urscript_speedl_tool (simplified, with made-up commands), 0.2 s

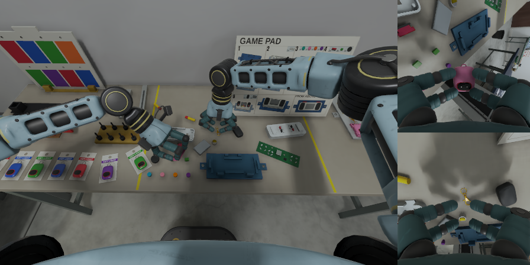R 67 520 359, -3 98 -18, 99 0 -14, 17, tips 18 -16 109, 19 17 109, -19 16 109, -19 -16 109. L -48 446 216, 64 71 -30, 64 -71 -30, 22, tips 18 19 107, 19 -19 107, -19 -17 106, -19 17 106. Base. Head 0 56. Camera 1323, 0 83 56, 100 0 0

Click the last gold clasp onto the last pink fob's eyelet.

right: speedl(in_tool([0.015, 0.001, 0.076, -0.01, 0.00, -0.02]), a=5)
right: rq_move(216)
right: set_thumb([0.000, 0.000, 0.000])
right: set_index([0.000, 0.000, 0.000])
right: set_middle([0.000, 0.000, 0.000])
right: set_ring([0.000, 0.000, 0.000])
left: speedl(in_tool([0.000, 0.000, 0.000, 0.00, 0.00, 0.00]), a=5)
left: rq_move(238)
left: set_thumb([0.000, 0.000, 0.000])
left: set_index([0.000, 0.000, 0.000])
left: set_middle([0.000, 0.000, 0.000])
left: set_ring([0.000, 0.000, 0.000])
set_base([0.000, 0.000, 0.00])
set_head([0.00, 0.00])
